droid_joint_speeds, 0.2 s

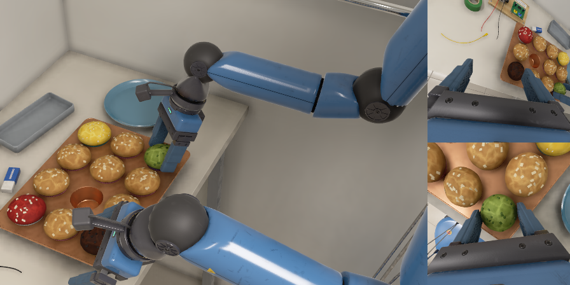R joints -5 12 84 13 -79 142, 570 -128 49, 27 24 -93, 67 -75 0, 68. L joints 4 -7 117 10 -68 -172, 534 212 155, 68 -12 -73, 11 -96 26, 94. Torso joints 706. Camera 196 699 917, 23 -70 -68, -94 -35 5

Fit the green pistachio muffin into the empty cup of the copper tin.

[0.00, 0.01, -0.01, 0.00, 0.01, 0.00, 0.30, 0.00, 0.00, 0.00, 0.00, 0.00, 0.00, 0.00, 0.000]
